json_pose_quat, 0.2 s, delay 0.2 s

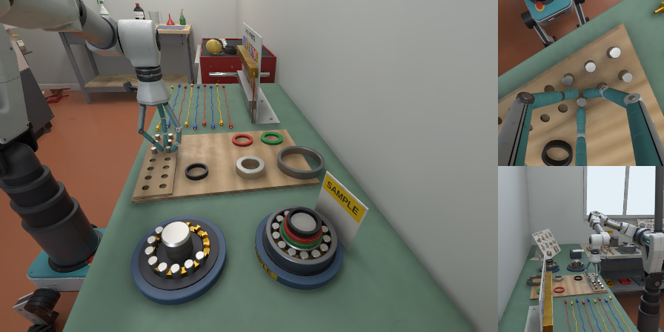R 438 29 887, 0 0 -100, 80 60 0, 19, tips 0 -11 200, 9 5 200, -23 14 200. Base. Camera 657 -576 1270, 5 80 -60, 100 -4 3
{"arm": {"position": [0.438, 0.029, 0.887], "rotation": [0.001, -0.447, -0.895, 0.000], "gripper": 0.019, "thumb": [0.000, -0.011, 0.200], "index": [0.009, 0.005, 0.200], "middle": [-0.023, 0.014, 0.200]}, "base": [0.000, 0.000, 0.000]}

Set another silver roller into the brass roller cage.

{"arm": {"position": [0.439, 0.029, 0.887], "gripper": 0.009, "thumb": [0.000, -0.007, 0.200], "index": [0.005, 0.003, 0.200], "middle": [-0.017, 0.010, 0.200]}}
